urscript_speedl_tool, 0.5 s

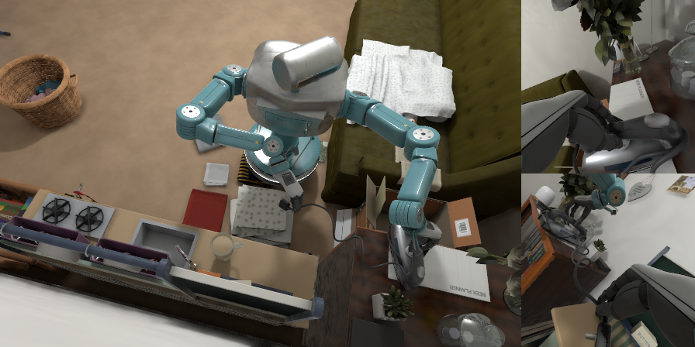R 170 974 376, 19 89 -42, 37 -46 -81, 1, tips 17 36 126, 23 53 127, 5 52 124. L 537 920 230, 7 96 -27, -97 0 -23, 28, tips 15 -27 127, 22 -66 124, 3 -74 124. Camera 1798, 5 89 46, 100 -5 0

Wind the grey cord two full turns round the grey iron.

speedl(in_tool([0.066, 0.050, 0.025, -0.14, 0.06, -0.11]), a=5) # right
rq_move(255) # right
set_thumb([0.000, 0.000, 0.000]) # right
set_index([0.000, 0.000, 0.000]) # right
set_middle([0.000, 0.000, 0.000]) # right
speedl(in_tool([0.000, 0.002, 0.000, 0.04, -0.01, -0.14]), a=5) # left
rq_move(219) # left
set_thumb([0.000, 0.000, 0.000]) # left
set_index([0.000, 0.000, 0.000]) # left
set_middle([0.000, 0.000, 0.000]) # left
